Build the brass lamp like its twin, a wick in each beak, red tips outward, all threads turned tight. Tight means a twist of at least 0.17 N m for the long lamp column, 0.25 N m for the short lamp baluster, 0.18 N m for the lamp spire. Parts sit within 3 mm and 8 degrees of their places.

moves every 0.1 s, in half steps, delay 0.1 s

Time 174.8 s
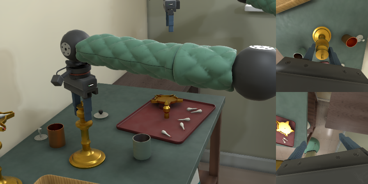C521 R533593682500600500497500600110e637564750 L456620511500600500420500560043e565563445

L502496500500382500500
L504496497500384500500
L504496497500386500500
L504496497502396500500
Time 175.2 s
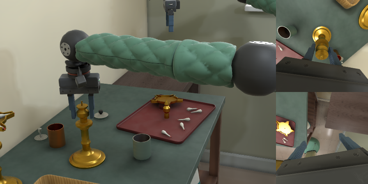C521 R533594683500600500497500600110e637564750 L456619512500600500402500481043e566561445

L502498500502412500460
L502498498500446500460
L502498498500476500460
L502496498500494500490
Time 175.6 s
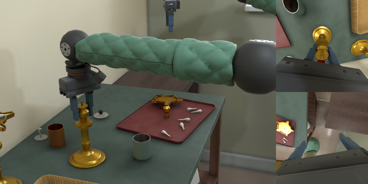C521 R533593682500600500497500600110e637564750 L456619512500600500424500435036e566560446

L502496498500498500490
L504496497500500500490
hold
hold
hold
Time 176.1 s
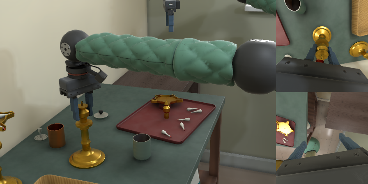C521 R533594682500600500497500600110e637564750 L456619512500600500425500434036e566560445

L502498498500546500500
L502498498500594500500
L502498498500618500500e491514520
L504500497500618500500
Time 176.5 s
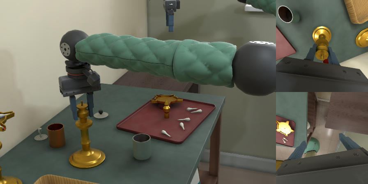C521 R533593682500600500497500600110e637564750 L456619512500600500402500480036e566561445

L504500497500616502500
L502500498500616502500
L502502498500618502500
L502502498500618502500
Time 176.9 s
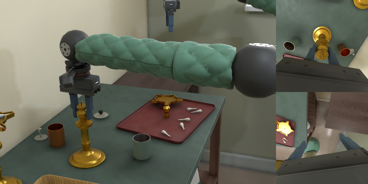C521 R533594682500600500497500600110e637564750 L456620512500600500426500567036e565563445

L502502498500614502500
L502502498500616502500
L502504498500616502500
L502504498500616502500e492512515
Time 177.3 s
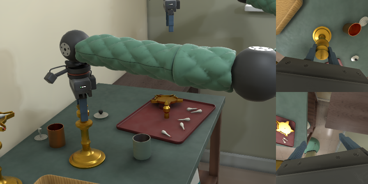C521 R533594682500600500497500600110e637564750 L456620512500600500500500600036e565565445

L502504498500616502500
L502504498500616502500
L502504498500618502500
L502504498500616502500
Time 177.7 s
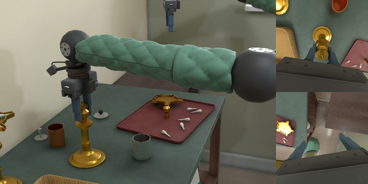C521 R533594682500600500497500600110e637564750 L456620512500600500566500575036e565566445

L502504498500618500500
L502504498500616500500
L504504497502616502500
L504504497500616500500
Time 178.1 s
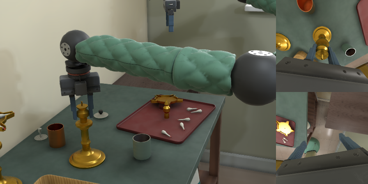C521 R533594682500600500497500600110e637564750 L456620512500600500600500501036e565567445

L502504498500616500500e492512517
L502504498500616500500
L502504498500616500500
L502504498500616500500
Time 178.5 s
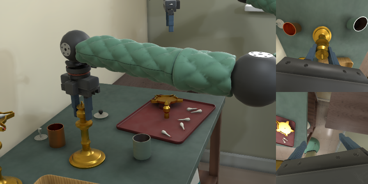C521 R533594682500600500497500600110e637564750 L456620512500600500569500427036e565568445

L504504497500618500500
L504504497500614500500
L502504498500618500500
L502504498500610500500e491508520
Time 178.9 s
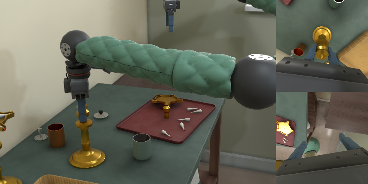C521 R533594682500600500497500600110e637564750 L456620512500600500493500400036e565569445

L502504498500572500500
L502504498500528500500
hold
hold
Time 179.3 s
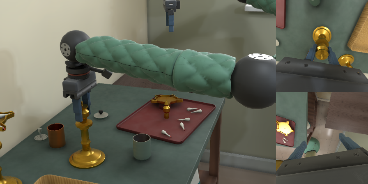C521 R533594682500600500497500600110e637564750 L456620512500600500461500408036e565569445

L504500497500488500510
L504498497500470500507
L502496498500436500500
L502496498500404500500
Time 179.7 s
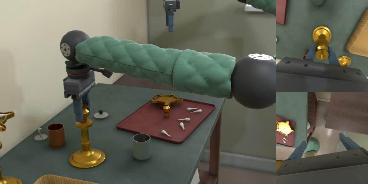C521 R532594682500600500497500600110e637564750 L456620511500600500482500402045e565569445

L504494499500384500500
L506496499500382500500
L504498497500384500500
L502498498500384500500e493502519
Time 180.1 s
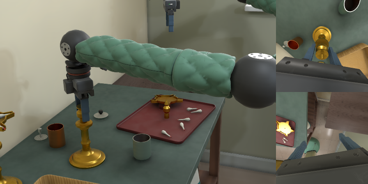C521 R533593682500600500497500600110e637564750 L456620512500600500560500420043e565568445

L502498498502382500500
L502496500500384502500
L504498497500384500500
L504496499500384500500
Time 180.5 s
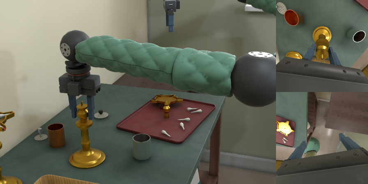C521 R533594682500600500497500600110e637564750 L456620512500600500600500491043e565567445

L502498498500386500500e491498521
L502498498500384500500
L502496498500382502500
L502496500500384502500
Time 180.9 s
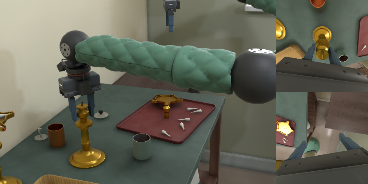C521 R533594683500600500497500600110e637564750 L456620512500600500574500567043e565565445

L504496499502382500500
L504496497502382500500
L502496498500382500500
L502498498500386500500
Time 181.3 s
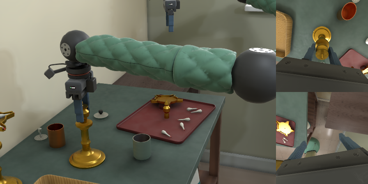C521 R533593682500600500497500600110e637564750 L456619512500600500501500600043e565565445

L504498497500382500500e489496522
L504498497500384500500
L502496500500384500500
L502498500500382500500
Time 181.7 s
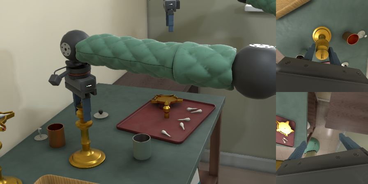C521 R533594682500600500497500600110e637564750 L456620512500600500426500567043e565563445

L502496498500384500500
L504496497502382500500
L504496497502384500500
L502496498500384500500
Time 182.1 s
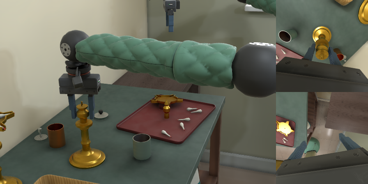C521 R533594682500600500497500600110e637564750 L456620512500600500400500491043e566562445

L502496500500396500500
L504498499500414500460
L504498497500448500460
L502498498500478500460e491500521
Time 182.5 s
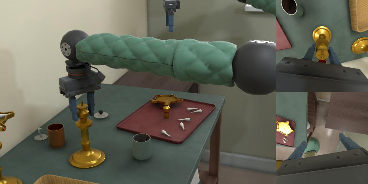C521 R533594683500600500497500600110e637564750 L456620512500600500423500436037e566561445

L502498498500494500490
L502498498500498500490
L502498498500500500490
hold
hold
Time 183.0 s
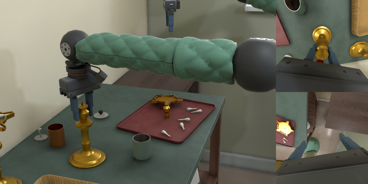C521 R533594682500600500497500600110e637564750 L456620512500600500425500434037e566560446

hold
L502498498500546500500
L502498498500592500500
L502500498500618500500
L502500498500620500500
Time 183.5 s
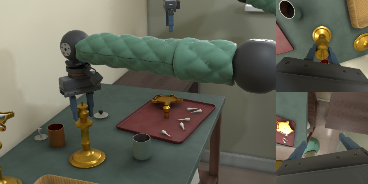C521 R533594682500600500497500600110e637564750 L456620512500600500405500469037e566561446

L502500498500618500500
L502502498500616500500
L502502498500616500500
L502502498500618500500
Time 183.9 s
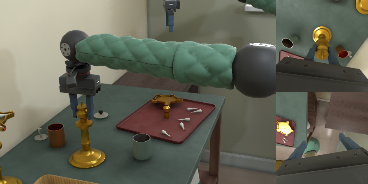C521 R533594682500600500497500600110e637564750 L456620512500600500413500550037e565563445

L502502498500616502500
L502502498500618502500e492512515
L502502498500620502500
L502504498500618502500
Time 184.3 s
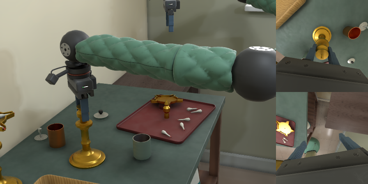C521 R533594682500600500497500600110e637564750 L456620512500600500489500599037e565564445

L502504498500618502500
L502504498500618502500
L502504498500618502500
L502504500500616502500
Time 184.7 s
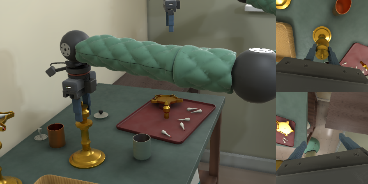C521 R533594682500600500497500600110e637564750 L456620512500600500557500582037e565566445

L502504500500620502500
L502504500500620502500
L502504500500620502500e492510515
L502504498500616502500
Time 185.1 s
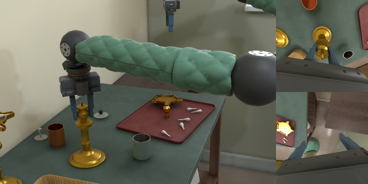C521 R533594682500600500497500600110e637564750 L456620511500600500600500502037e565567445

L502504500500618502500
L502504500500618500500
L502504500500618500500
L504498497500458500500
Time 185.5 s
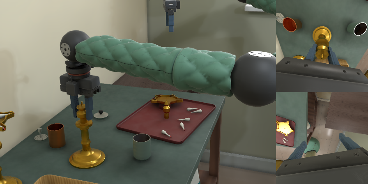C521 R533594683500600500497500600110e637564750 L456620512500600500576500435037e565568445

hold
hold
hold
hold
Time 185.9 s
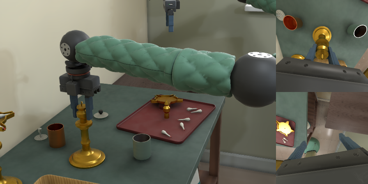C521 R532594682500600500497500600110e637564750 L456620512500600499591500459037e565568445

L504502497500512500500
L504506497500526500500
L504508497500536500500
L504510497500540500500
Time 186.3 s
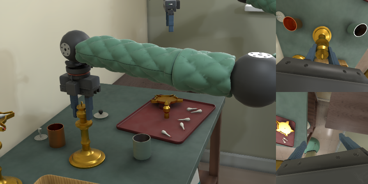C521 R533593683500600500497500600110e637564750 L456620512500600499586500449037e565568445

L504510497500540500500
L504512497500536500500
L506512497500530500500
L506512497500524500500
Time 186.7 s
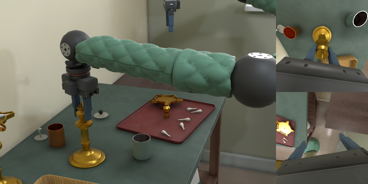C521 R533594683500600500497500600110e637564750 L456620512500600500571500429037e565568445

hold
L503512495
hold
L503512495500502500500
hold
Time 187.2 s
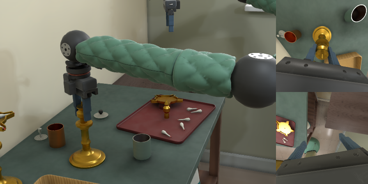C521 R533594683500600500497500600110e637564750 L456620512500600500565500424037e565568445

L503516495500506500500
L503520495500510500500
L503522495500518500500
L503522495500522500500
hold
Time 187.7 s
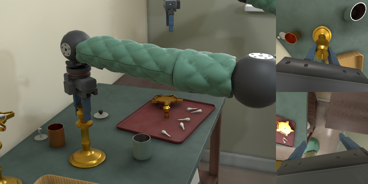C521 R533593683500600500497500600110e636563750 L456620512500600500559500420037e565569445

L502522498500508500500
hold
hold
L504510497
L503500495500504500510
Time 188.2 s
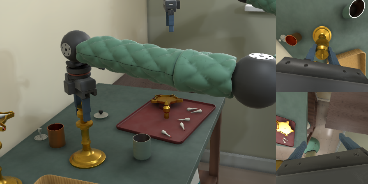C521 R533594682500600500497500600110e636564750 L456620512499600500556500417037e565569445

L504498497
L504498497500504500500
hold
L506488499
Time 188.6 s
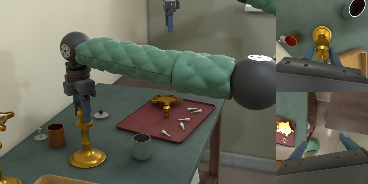C521 R532593682500600500497500600110e637564750 L456620511500600500555500416047e565569445

L504476499
L502458500
L507432509500498500500e490470528
L518416524500494500468e490462530
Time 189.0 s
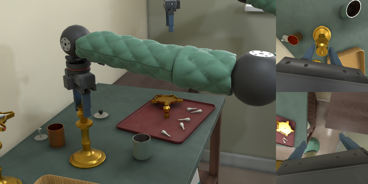C521 R532594682500600500497500600110e637564750 L456613512500600500555500417047e565565445

L534432554498488500500e489470534
L548468580498484500500e485488536
L556508599498480500500
L559532601498478500500
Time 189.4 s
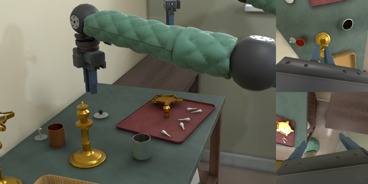C521 R533593683500600500497500600110e637563750 L465605528499600498564499423015e564559449

L561542604498478500500
L564542608498478502500
L563540604498478502500
L563540604498478500500
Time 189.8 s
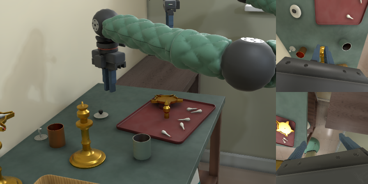C521 R532594682500600500497500600110e637563750 L477614549499600496575498434015e561562455

L564540608498478500500
L562540608498478502500e476518570
L562540606498478502500e475516578
L561538604498478502500
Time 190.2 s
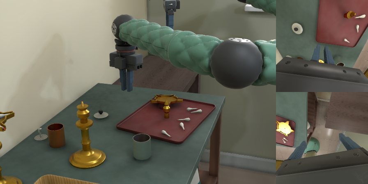C521 R533594683500600500497500600110e637563750 L490623572498600494585498447015e557564467

L564540606498478502500
L561538604498478502500
L561540604498478502500
L561540604498478502500
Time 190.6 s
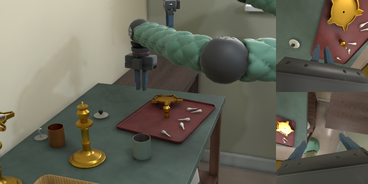C521 R533594683500600500497500600110e636563750 L502632594498600491592499462015e554568482

L558538599498480502500
L548532582498482502500
L534530556500488502500
L518526526500494500500
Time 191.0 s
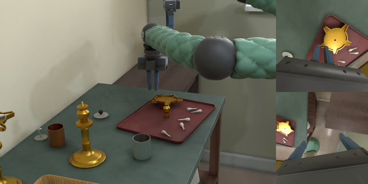C521 R533594683500600500497500600110e636563750 L512639612498599490596500473015e552571497

L507514505
hold
hold
hold
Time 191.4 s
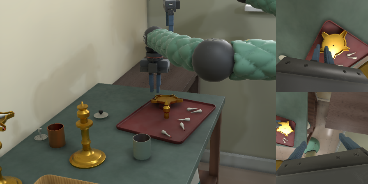C521 R533593682500600500497500600110e636563750 L513642613498599490597499474015e552573498

L504512499500500502500
L504528497
L504536497
L502532498
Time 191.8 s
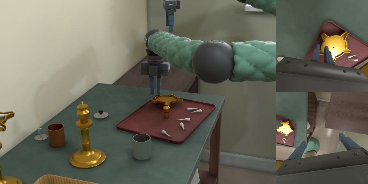C521 R533594683500600500497500600110e636563750 L513646613497599490597500474015e552575498

L502520498
hold
hold
L502496500500500500485
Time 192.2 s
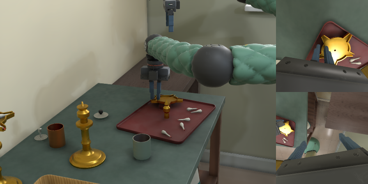C521 R533594682500600500497500600110e636563750 L513649613497599490597500474015e552577498

hold
hold
hold
L504496497
hold
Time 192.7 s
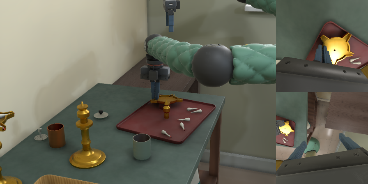C521 R533594682500600500497500600110e636563750 L513649613498599489597499474004e552577498

hold
hold
L502484498
L502468498
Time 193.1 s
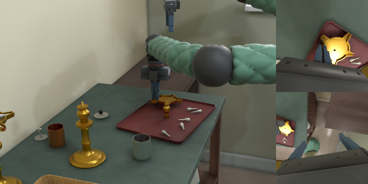C521 R533594682500600500497500600110e636563750 L513649613497599490597500474004e552576498

L502444498
L504432497
L504438497
L502458498
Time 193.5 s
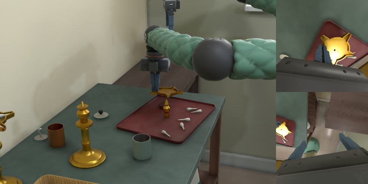C521 R533593682500600500497500600110e636563750 L513637613497599490597500474004e552570497

L502480498
hold
hold
hold
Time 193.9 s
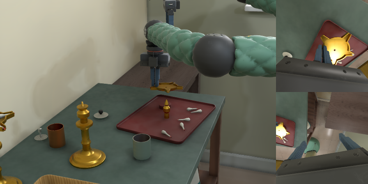C521 R532594682500600500497500600110e636563750 L513636613497599490597500474004e552569497

R504496497 L494490483502498500500
L481482462502494500500
L462470433502488500500
L449462414502484500500e505486453
L439456400504482499500
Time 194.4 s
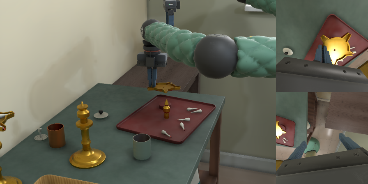C521 R533594682500600500497500600110e636563750 L507632603498600491598500480004e553567487

L436454394504482501500
L434454390502480502500
L434454392502480500500
L437454396504480499500
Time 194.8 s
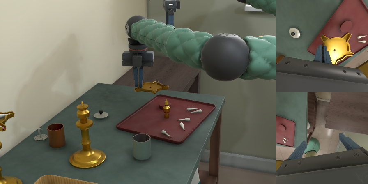C521 R533594682500600500497500600110e637564750 L491623579499600493600501495004e556563472

L436456394504480499500
L434454388502480502500
L434456388502482500500
L436454392502482500500
